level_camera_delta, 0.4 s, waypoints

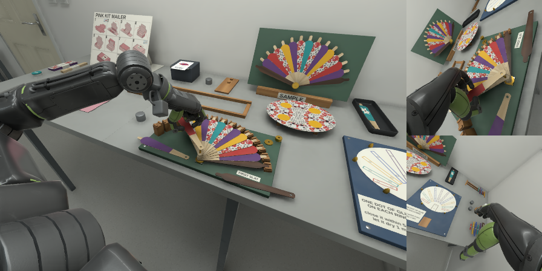R 557 90 34, 0 100 0, 58 0 82, 96, tips 15 -12 123, 21 106 124, 4 106 125, -13 107 122, -28 104 102. L -44 329 425, -3 99 14, -90 3 -43, 10, tips 17 -28 106, 18 -63 107, 6 -43 69, -10 -41 62, -21 -40 56. Base. Head 35 40. Camera 1253, 0 64 77, 100 0 0

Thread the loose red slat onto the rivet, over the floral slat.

R500500500 L499508499500500500499t500500500i500501499m500500500r500500500l500500500 B500500500
